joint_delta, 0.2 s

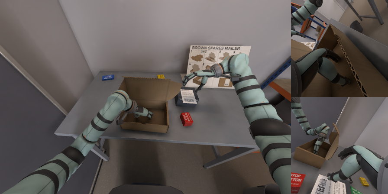R joints 63 44 -10 64 146 -119 -4, 572 -220 165, -23 41 -88, 29 89 35, 59, tips 12 3 104, 17 75 106, 4 76 105. L joints 43 19 -23 107 86 -106 -4, 475 26 15, 18 -1 -98, -6 100 -2, 62, tips 10 -2 104, 17 -76 105, 3 -76 105. Torso joints 190. Base. Head 2 35. Camera 179 2 491, 70 3 -72, 3 -100 -1

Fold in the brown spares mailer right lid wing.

R490483500515471524494501t500500500i500500500m500500500 L492497503492493509483498t504498501i500500500m500499500 T499 B500500500 E500500
